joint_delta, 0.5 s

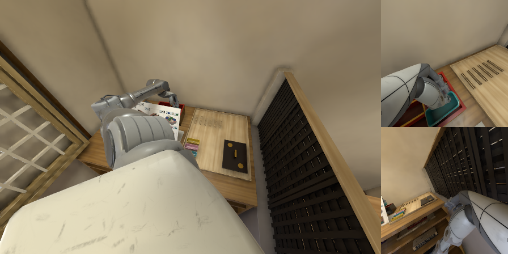R joints -59 5 10 138 91 -68 -27, 137 -164 125, 0 85 -52, 99 8 14, 104, tips 9 -10 133, 25 112 135, 6 113 135, -11 113 131. L joints -29 62 27 80 86 -54 16, 310 791 143, 14 -45 -88, -73 -65 22, 0, tips 17 -42 134, 24 -57 134, 5 -56 132, -11 -44 71. Torso joints 917. Base. Head 64 48. Camera 83 74 764, 29 60 -75, 90 -43 0

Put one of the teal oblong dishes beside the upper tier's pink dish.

R500500500499501500499500t500500500i500500500m500500500r500500500 L530483463461496523469500t503486495i499507497m500506496r500500500 B500500500
